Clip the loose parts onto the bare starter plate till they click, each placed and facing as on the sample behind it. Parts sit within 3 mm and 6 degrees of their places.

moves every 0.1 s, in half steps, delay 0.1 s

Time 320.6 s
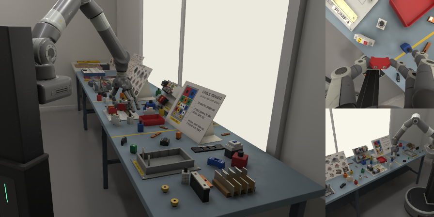C516 R437612650499600500596501471049t500463675i530595676m500535678r470595676e390465610

R461500616503454501500
R464500617503456501500
R462500618503458501500
R461498616502460499500
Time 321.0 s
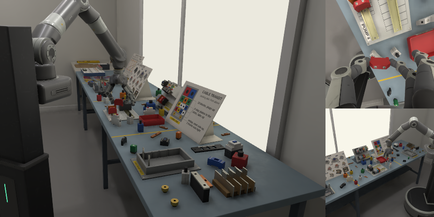C516 R428612676499600500600501506049t500463675i530595676m500535678r470595676e387474618

R461498616502464499500
R461504614501468502500
R467522600501472502500
R475540580502478499500
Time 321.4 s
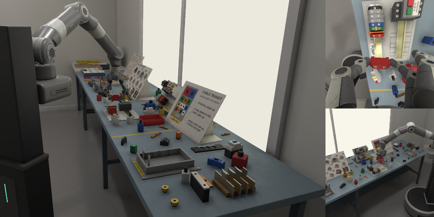C516 R419615703499600499594501533049t500463675i530595676m500535678r470595676e385490626

R485544549
R492538520503498501500
R501522504
hold
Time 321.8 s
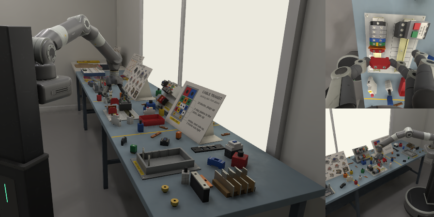C516 R417622707499600500593501536049t500463675i530595676m500535678r470595676e386501630

hold
R499500498
hold
hold
R492506488502498499500
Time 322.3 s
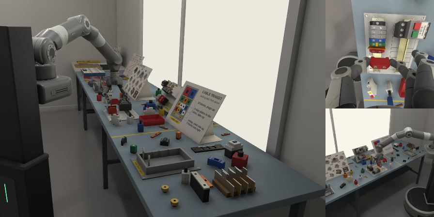C516 R417622707499600500593501536049t500463675i530595676m500535678r470595676e386500630

R486516480
R488536489499498498500
R492556503499498498500
R496556508
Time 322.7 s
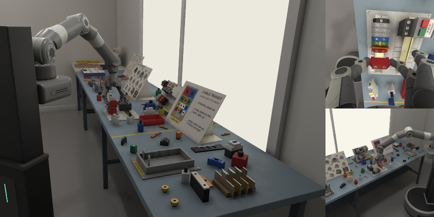C516 R415630705500600500593500538049t500463675i530595676m500535678r470595676e384503631

R499536506
R499516503
R500504500
hold
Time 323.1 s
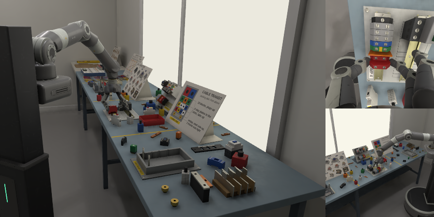C516 R415635706500600500593500538049t500463675i530595676m500535678r470595676e385508632

hold
hold
R498506501
R498514504500502500500
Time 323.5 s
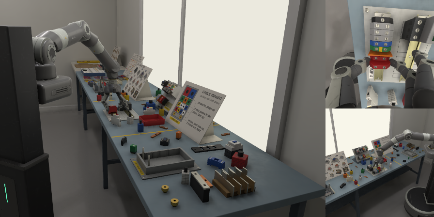C516 R415635706500600500593500538049t500463675i530595676m500535678r470595676e385508632

R499516503
R500512500
R500510500
R500512500
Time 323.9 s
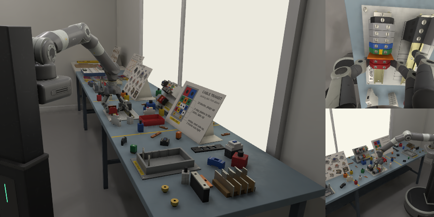C516 R414638707500600500593500537049t500463675i530595676m500535678r470595676e385511632

R500516500
R500522500
R500526500500500500500
R500530500
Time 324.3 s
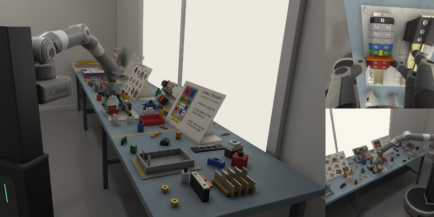C516 R414639707500600501593500537049t500463675i530595676m500535677r470595676e385512632

Rt500527492m500461486
hold
Rm500459485
hold
R500526500
R500516500
R500506500
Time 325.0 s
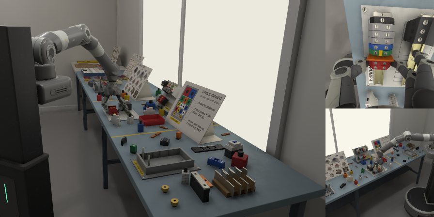C516 R414639707500600501593500537049t500463675i530595676m500535677r470595676e385512632

R500500500
R500494500
R500492500
hold
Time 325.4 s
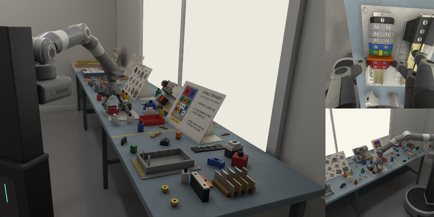C516 R414639707500600500593500537049t500463675i530595676m500535678r470595676e385511632

Rm500460485
hold
R500494500t500520495m500470491
R500496500t500507499m500489498
R500498500t500499500m500501500
R500500500t500498500m500502500
Rt500497500m500503500
Rt500496500m500503500
Rt500492500i500514492m500507500r500514493
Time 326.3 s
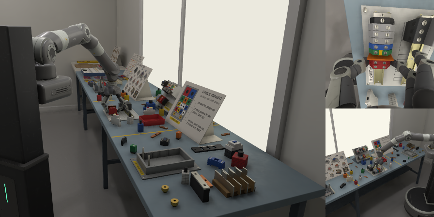C516 R414638707500600501593500537056t500459676i530595676m500539678r470595676e385511632

Rt500494500i500517491r500520489
Ri500517490r500522486
R500498500t500497500i500515490m500503500r500515489
R500482500i500513490r500511492
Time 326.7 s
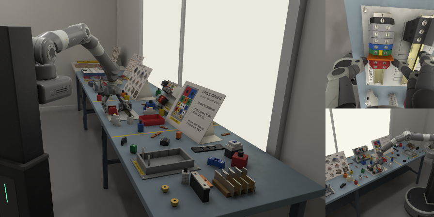C516 R414638707500600501593500537068t500454676i530612667m500545678r470616664e385511632

R501460497i500510492
R502432489500498500500r500504497
R507416476500494500500r500502498
R518422444500490500500
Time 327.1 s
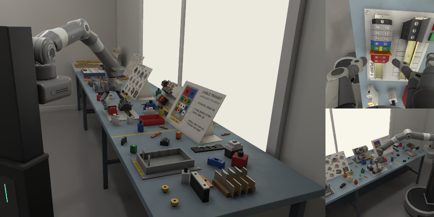C516 R415627705500600501592499538070t500452676i530624658m500546678r470624657e384498629

R526442414498484501500
R531468396498480501500
R533490388497478499500r500503497
R534500387497476499500r500503497
